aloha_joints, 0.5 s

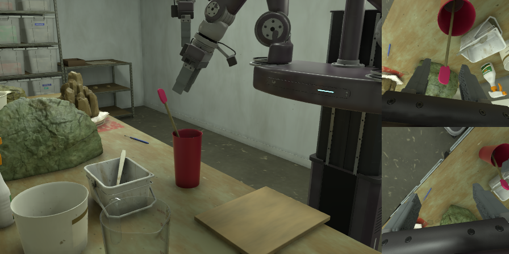R joints 49 1 -2 128 0 52 -14, 242 -395 395, 0 0 -100, 57 82 1, 94. L joints -57 36 5 99 -24 15 24, 365 -242 282, 33 -32 -89, 81 58 9, 52. Torso joints 916. Camera 910 543 455, -57 -77 -29, -81 59 0
[-0.999, 0.632, 0.080, 1.725, -0.421, 0.260, 0.413, 0.55, 0.851, 0.023, -0.030, 2.233, 0.007, 0.914, -0.245, 1.00, 0.916]

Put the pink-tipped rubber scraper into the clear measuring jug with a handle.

[-0.998, 0.626, 0.082, 1.730, -0.423, 0.259, 0.416, 0.55, 0.851, 0.018, -0.031, 2.236, 0.007, 0.917, -0.245, 1.00, 0.916]
